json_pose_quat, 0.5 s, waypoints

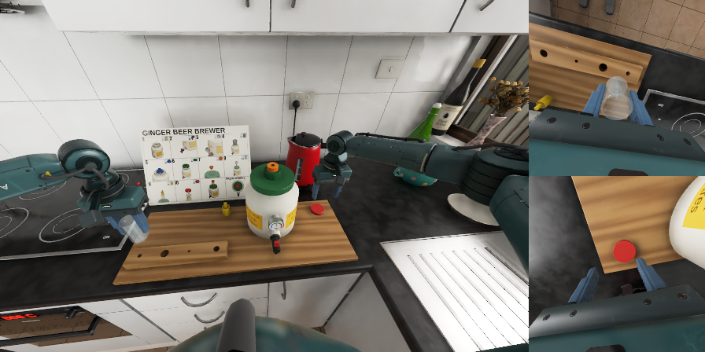R 555 -281 89, 1 0 -100, 1 100 0, 69. L 429 292 150, -1 0 -100, 0 100 0, 41. Base. Camera 115 -9 533, 79 -9 -61, -11 -99 0
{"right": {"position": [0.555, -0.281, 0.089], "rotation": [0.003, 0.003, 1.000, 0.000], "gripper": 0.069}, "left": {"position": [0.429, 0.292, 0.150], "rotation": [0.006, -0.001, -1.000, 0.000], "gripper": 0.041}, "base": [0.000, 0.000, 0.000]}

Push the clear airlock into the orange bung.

{"right": {"rotation": [0.003, 0.003, 1.000, -0.001]}, "left": {"position": [0.474, 0.132, 0.252], "rotation": [0.005, -0.001, -1.000, -0.001], "gripper": 0.027}}
